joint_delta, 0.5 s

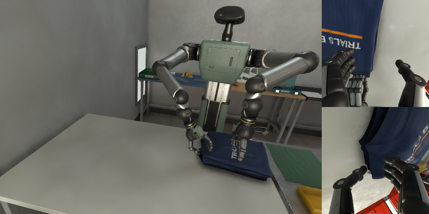R joints 77 19 -99 71 -52 16 23, 573 28 76, -10 52 -85, -48 73 49, 40, tips 0 -29 145, 23 28 147, 0 28 146, -23 27 147. L joints 99 26 -116 81 -69 12 -28, 605 189 154, 0 -1 -100, 99 14 0, 99, tips 0 59 145, 23 -57 147, 0 -57 147, -23 -58 146. Torso joints 801. Base. Camera 1364 88 645, -85 -34 -41, -40 92 6

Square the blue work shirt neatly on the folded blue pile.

R481515515531537452517501t500500500i500500500m500500500r500500500 L500500500500500500500501t500500500i500500500m500500500r500500500 B500500500
